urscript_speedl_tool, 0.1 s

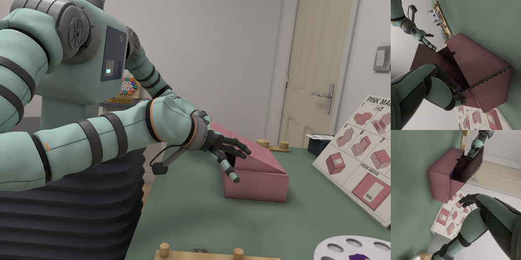R 109 192 562, 82 54 -18, 29 -11 95, 81, tips 12 -21 97, 18 100 97, 3 101 99. L 133 220 887, 94 34 -3, 0 8 100, 0, tips 10 -24 104, 17 -33 102, 5 -35 103. Base. Camera 1117, 2 21 98, 100 -8 0

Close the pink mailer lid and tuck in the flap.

speedl(in_tool([-0.102, 0.049, 0.046, 0.70, 0.79, 0.51]), a=5) # right
rq_move(0) # right
set_thumb([0.000, 0.000, 0.000]) # right
set_index([0.000, 0.000, 0.000]) # right
set_middle([0.000, 0.000, 0.000]) # right
speedl(in_tool([0.000, 0.000, 0.000, 0.00, 0.00, 0.00]), a=5) # left
rq_move(255) # left
set_thumb([0.000, 0.000, 0.000]) # left
set_index([0.000, 0.000, 0.000]) # left
set_middle([0.000, 0.000, 0.000]) # left
set_base([0.000, 0.000, 0.00])
